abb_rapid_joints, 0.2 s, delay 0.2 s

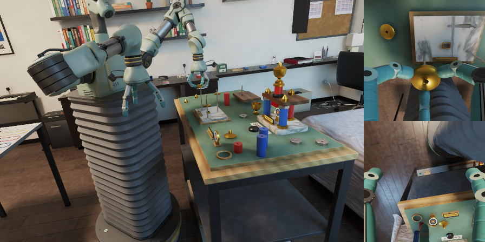R joints 95 38 -74 131 -119 127 139, 354 -147 234, 0 0 -100, 0 100 0, 142, tips 0 -82 147, 71 41 147, -71 41 147. L joints -18 133 0 133 -85 56 8, 327 362 181, 0 0 -100, 94 -34 0, 41, tips 0 31 133, 24 -13 133, -24 -13 132. Torso joints 385. Base. Camera 922 -700 463, -54 76 -37, 84 54 -10
T_ROB_R: MoveAbsJ [95.3,38.1,-73.6,130.5,-119.3,127.5,139.5], vmax, fine, tool0;
T_ROB_R: g_MoveTo 142.1;
T_ROB_R: Set_thumb [0.0,-81.8,146.7];
T_ROB_R: Set_index [70.7,40.8,146.7];
T_ROB_R: Set_middle [-70.7,40.8,146.7];
T_ROB_L: MoveAbsJ [-17.9,133.1,-0.1,133.3,-84.7,55.8,8.1], vmax, fine, tool0;
T_ROB_L: g_MoveTo 40.9;
T_ROB_L: Set_thumb [0.0,30.8,133.2];
T_ROB_L: Set_index [24.0,-13.2,132.5];
T_ROB_L: Set_middle [-23.7,-13.3,132.4];
Set_torso [384.8];
Set_base [0.0,0.0,0.0];

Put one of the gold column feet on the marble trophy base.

T_ROB_L: MoveAbsJ [-18.7,132.7,-0.6,133.6,-85.9,55.0,9.0], vmax, fine, tool0;
T_ROB_L: g_MoveTo 25.9;
T_ROB_L: Set_thumb [0.0,25.9,131.2];
T_ROB_L: Set_index [17.1,-10.4,129.2];
T_ROB_L: Set_middle [-17.6,-9.5,129.9];
Set_base [0.1,-0.1,0.0];
